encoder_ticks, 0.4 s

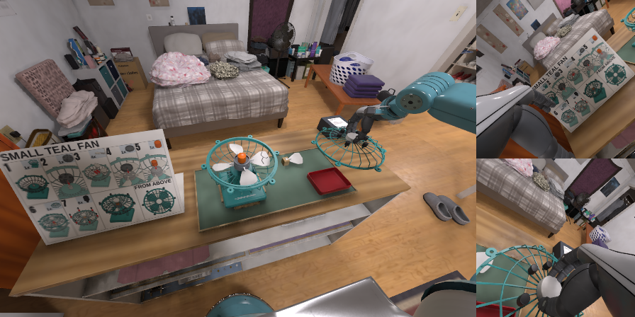R joints 132 86 -124 99 68 -60 42, 499 -534 201, -1 1 -100, 92 -39 -1, 36, tips 16 21 124, 24 71 125, 6 73 125. L joints -6 64 69 138 89 -111 24, 300 426 317, 0 0 -100, -100 0 0, 96, tips 15 12 123, 21 -106 124, 4 -106 125. Torso joints 274. Base. Head -14 46. Camera 159 -20 550, 68 -17 -72, -25 -97 0
3545,3030,641,3179,2825,1367,2529,36,16,21,124,24,71,125,6,73,125,1982,2771,2829,3615,3063,784,2324,96,15,12,123,21,-106,124,4,-106,125,274,0,0,2048,1885,2569

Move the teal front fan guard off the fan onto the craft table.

3424,3005,616,2942,2926,1557,2392,22,16,45,117,22,61,123,6,59,120,1982,2771,2829,3615,3062,784,2324,96,15,12,123,21,-106,124,4,-106,125,274,0,0,2048,1885,2569
